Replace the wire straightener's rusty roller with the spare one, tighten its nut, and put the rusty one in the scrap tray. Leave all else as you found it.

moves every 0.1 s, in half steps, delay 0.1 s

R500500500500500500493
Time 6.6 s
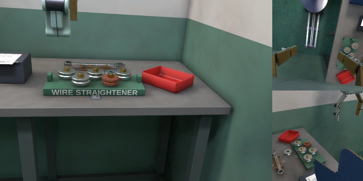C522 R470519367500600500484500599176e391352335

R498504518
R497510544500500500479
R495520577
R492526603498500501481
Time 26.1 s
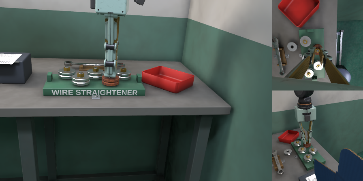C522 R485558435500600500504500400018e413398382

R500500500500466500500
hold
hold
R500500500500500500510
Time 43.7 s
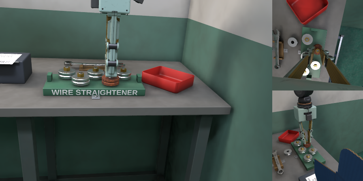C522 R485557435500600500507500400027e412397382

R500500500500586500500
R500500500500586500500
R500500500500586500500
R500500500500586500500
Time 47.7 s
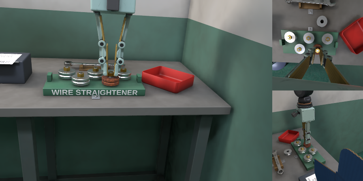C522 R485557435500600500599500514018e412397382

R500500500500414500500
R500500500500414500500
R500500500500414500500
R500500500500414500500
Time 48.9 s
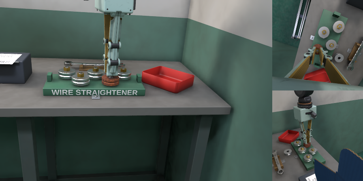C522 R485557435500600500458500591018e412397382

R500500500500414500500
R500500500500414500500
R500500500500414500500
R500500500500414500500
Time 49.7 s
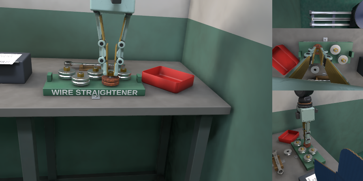C522 R485557435500600500401500490018e412397381

R500500500500414500500
R500500500500414500500
R500500500500416500500
R500500500500416500500
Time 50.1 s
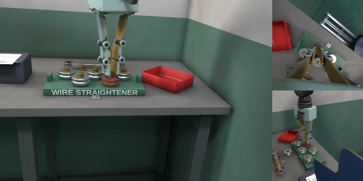C522 R485557435500600500425500434018e412397381

R500500500500414500500
R500500500500414500500
R500500500500414500500
R500500500500414500500
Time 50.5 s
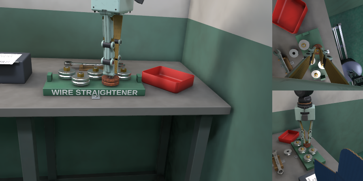C522 R485557435500600500477500403018e412397381

R500500500500414500500
R500500500500424500500
R500500500500456500500
hold
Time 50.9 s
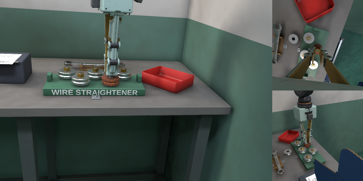C522 R485557435500600500533500406018e412397381

R500500500500498500500
hold
hold
R500500500500500500510
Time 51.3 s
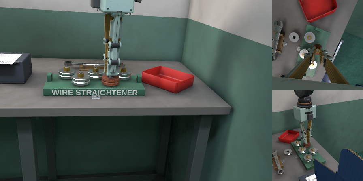C522 R485557435500600500535500406018e412397382

R500500500500500500509
hold
hold
R500500500500512500500
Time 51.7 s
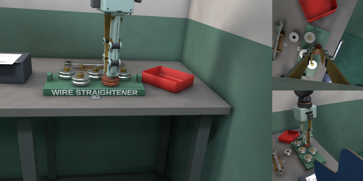C522 R485557435500600500535500406027e412397382

R500500500500542500500
R500500500500570500500
R500500500500584500500
R500500500500586500500
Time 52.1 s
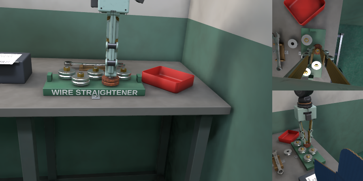C522 R485557435500600500501500400027e412397381

R500500500500586500500
R500500500500586500500
R500500500500586500500
R500500500500586500500
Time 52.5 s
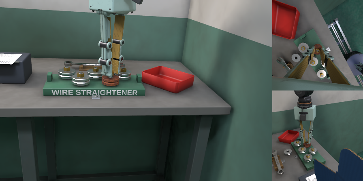C522 R485557435500600500443500418027e412397381

R500500500500586500500
R500500500500586500500
R500500500500586500500
R500500500500586500500
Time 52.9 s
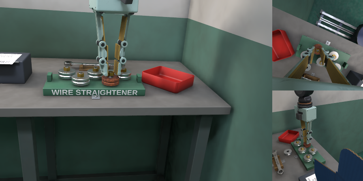C522 R485557435500600500406500466027e412397381

R500500500500586500500
R498500501500586500500
R498500501500586500500
R500500500500586500500
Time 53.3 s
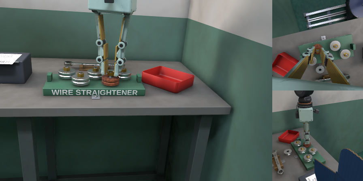C522 R485557435500600500404500527027e412397381

R502500499500586500500
R500500500500586500500
R500500500500586500500
R500500500500586500500
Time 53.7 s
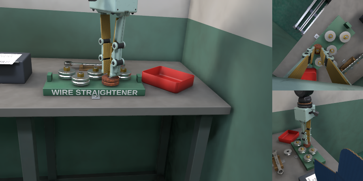C522 R485557435500600500438500578027e412397381

R500500500501584502500
R500500500501584502500
R500500500500586500500
R500500500500586500500
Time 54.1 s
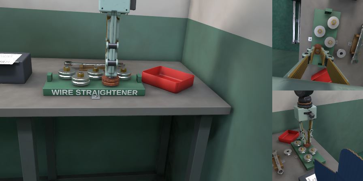C522 R485557435500600500494500600027e412397381

R500500500500586500500
R500500500500586500500
R500500500500586500500
R500500500500586500500
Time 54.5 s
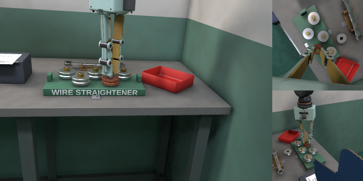C522 R485557435500600500554500584027e412397381

R500500500500586500500
R500500500500586500500
R500500500500586500500
R500500500500586500500
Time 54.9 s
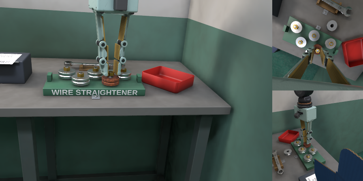C522 R485557435500600500593500538027e412397382

R500500500500586500500
R500500500500570500487
R500500500500538500500
hold
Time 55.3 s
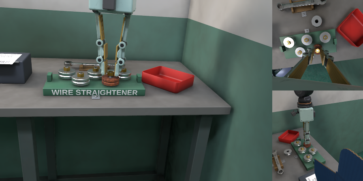C522 R485557435500600500599500484027e412397382

hold
hold
hold
R500500500500484500500
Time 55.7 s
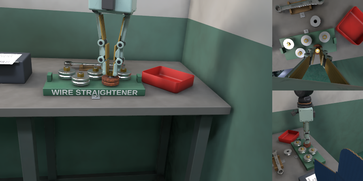C522 R485557435500600500599500483018e412397382

R500500500500452500500
R500500500500428500500
R500500500500418500500
R500500500500416500500
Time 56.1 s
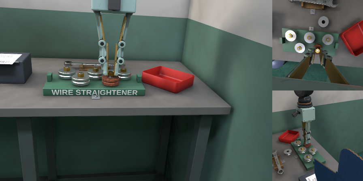C522 R485557435500600500598500519018e412397382

R500500500500414500500
R500500500500416500500
R500500500500416500500
R500500500500416500500
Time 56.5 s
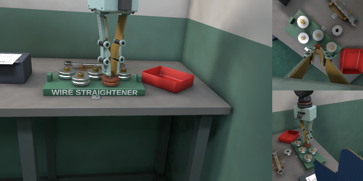C522 R485557435500600500569500572018e412397382

R500500500500416500500
R500500500500416500500
R500500500500416500500
R500500500500416500500
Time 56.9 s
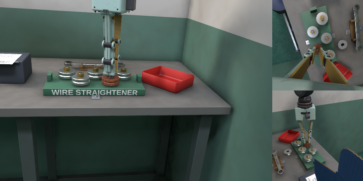C522 R485557435500600500516500599018e412397381

R500500500500416500500
R500500500500416500500
R500500500500416500500
R500500500500416500500
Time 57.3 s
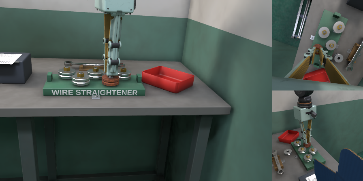C522 R485557435500600500457500590018e412397381

R500500500500416500500
R500500500500416500500
R500500500500416500500
R500500500500416500500
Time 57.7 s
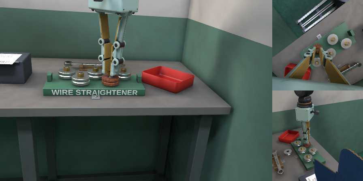C522 R485557435500600500413500550018e412397381

R500500500500416500500
R500500500500416500500
R500500500500416500500
R500500500500416500500
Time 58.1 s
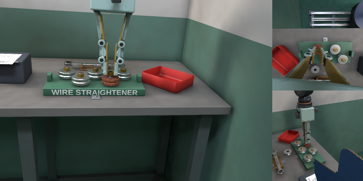C522 R485557435500600500400500491018e412397381

R500500500500416500500
R500500500500416500500
R500500500500416500500
R500498500500416500500
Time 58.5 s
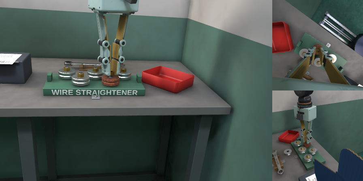C522 R485557435500600500423500436018e412397381

R500498500500416500500
R500496500500416500500
R500496500500416500500
R500496500500416500500
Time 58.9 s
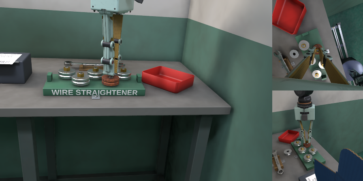C522 R485557435500600500474500404018e412397381

R500498500500416500500
R500498500500438500500
R500498500500470500500
hold
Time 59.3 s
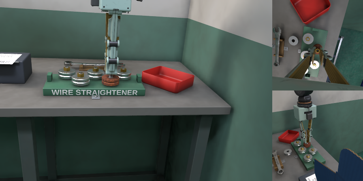C522 R485556435500600500523500403018e412397381

hold
R500498500
R504484500500508500500
R513470499500516500500
R527470498500534500500
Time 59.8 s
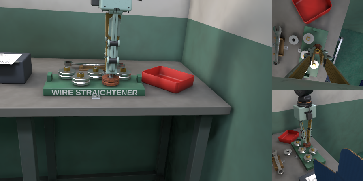C522 R486555435500600500522500403018e412396381

R541484495500552500500
R549498494501564502500
R554504495500568500500
R554516497501568497500
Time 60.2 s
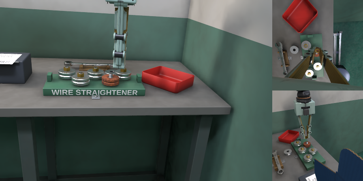C522 R493551434499600500490500401018e415398379

R550534496501562497500
R531550497501540497500
R513562499501518497500
R502550499
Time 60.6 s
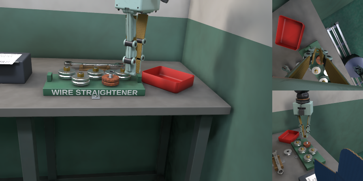C522 R503557434499600500450499413018e421408379

R500530500
R497514499
R498510501
hold
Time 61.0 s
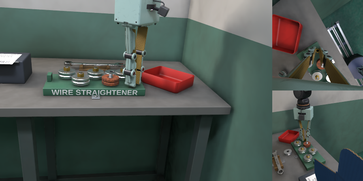C522 R503564434500600500448500414018e422411380

hold
hold
R500502500500500500510
hold
hold
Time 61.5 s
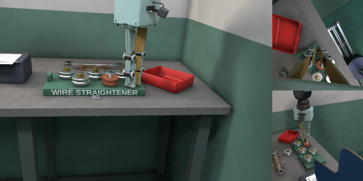C522 R503565434500600500449500414018e423411380

R500500500
hold
hold
R500488500
R500464500
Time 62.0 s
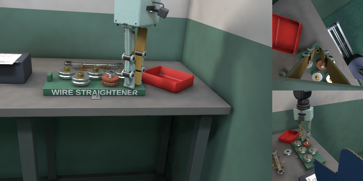C522 R503565434500600500449500414028e423411380

R492442501500510500508
R479432501500528500500
R463446503498548501521
R450470504498562501500
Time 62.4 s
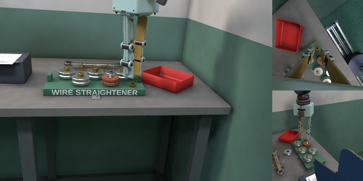C522 R501555434501600501441501419028e419404379

R446494505499570503533
R446504505501570502500
R455516504499560503534
R465536505499544503500
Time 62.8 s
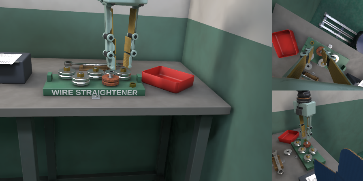C522 R491552435501600500411501455047e413396380

R479550501499528503500
R491550499
R498536501
R500526500
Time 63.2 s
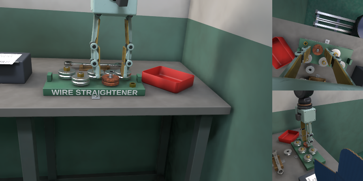C522 R485560435500600500403500476067e413399382

R500512500500500500478
hold
hold
hold
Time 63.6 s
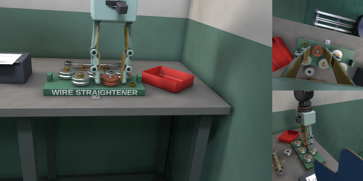C522 R485563435500600500403500476063e414401383

hold
hold
hold
hold
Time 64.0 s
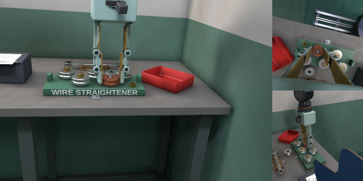C522 R485563435500600500403500476053e414401383

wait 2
R500476500
R503454501
R510434505502502499500
R524436512500508500500
R556454528500516500500
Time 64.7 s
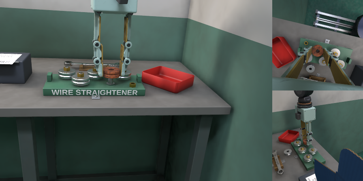C522 R486556436500600500403500476053e412397381

R584472545500524500500
R600494554500528500500
R602502555502530499500
R595502552502528495500
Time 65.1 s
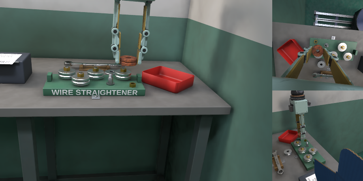C522 R501549443498600499400498491053e418407384

R584504545502524495500
R576502542502520495500
R561504532502516495500
R540508521502510495500
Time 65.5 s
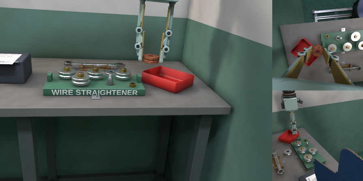C522 R518548453498600499400498509053e427431388

R524508512503508497500
R519506512503506497500
R519506510502506499500
R519506510
